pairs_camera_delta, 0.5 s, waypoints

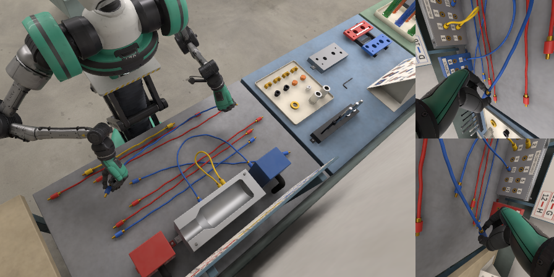R -356 176 914, -50 81 31, 86 40 32, 4, tips 15 34 124, 15 61 125, 6 45 63, -10 43 55, -22 42 51. L 100 -153 1141, 54 4 84, -3 -100 7, 4, tips 15 -34 124, 16 -61 125, 7 -45 62, -10 -43 56, -22 -42 51. Base. Camera 1068, 10 -45 -89

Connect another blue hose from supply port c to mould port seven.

R: position x=+155 y=-57 z=+17 rotation rx=+1.6 ry=+0.7 rz=-23.9 grip=-4 thumb thumb_x=+2 thumb_y=+17 thumb_z=-6 index index_x=+3 index_y=-18 index_z=-6 middle middle_x=+0 middle_y=+0 middle_z=+0 ring ring_x=+0 ring_y=+0 ring_z=+0 little little_x=+1 little_y=-1 little_z=+0 | L: position x=+83 y=+15 z=-42 rotation rx=-24.0 ry=+9.3 rz=+21.6 grip=-4 thumb thumb_x=+1 thumb_y=-17 thumb_z=-6 index index_x=+3 index_y=+17 index_z=-6 middle middle_x=+0 middle_y=+0 middle_z=+0 ring ring_x=+0 ring_y=+1 ring_z=+0 little little_x=+0 little_y=+0 little_z=+0 | base forward=+0 left=+0 turn_left=+0.0
